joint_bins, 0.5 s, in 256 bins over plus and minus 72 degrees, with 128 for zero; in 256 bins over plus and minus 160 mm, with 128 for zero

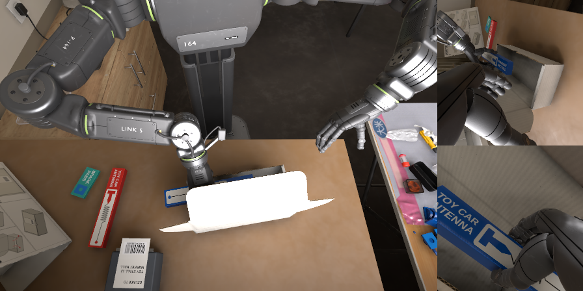R joints 87 38 -106 117 41 -66 93, 497 -71 951, -2 10 -99, 100 5 -1, 38, tips 13 14 105, 17 65 105, 3 65 105, -10 65 102, -23 65 92. L joints 85 77 -84 116 110 -55 -85, 477 249 1065, 54 -3 -84, 26 96 14, 75, tips 12 4 104, 18 -83 106, 3 -83 106, -11 -83 103, -23 -83 88. Torso joints 773. Base. Camera 676 -62 1560, -45 5 -89, 17 98 -3

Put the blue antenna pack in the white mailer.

121 104 119 104 121 132 143 74 128 128 128 128 128 128 128 128 128 128 128 128 128 128 128 128 128 128 128 128 128 129 236 128 128 128 128 128 128 128 128 128 128 128 128 128 128 128 127 128 128 128
